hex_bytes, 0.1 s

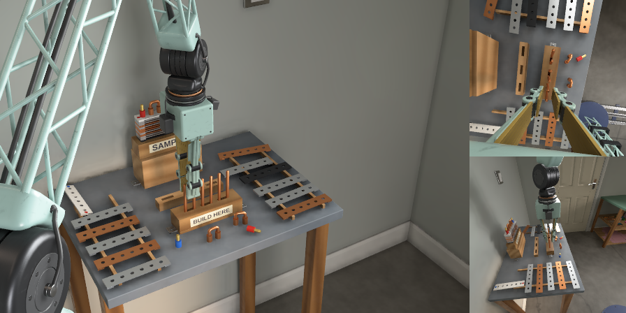R -119 876 1254, -1 100 -1, 49 0 -87, 24. Base. Camera 1795, -1 53 85, 100 1 0

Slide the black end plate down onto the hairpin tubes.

7FF7FF7B3800800800DD1800800800
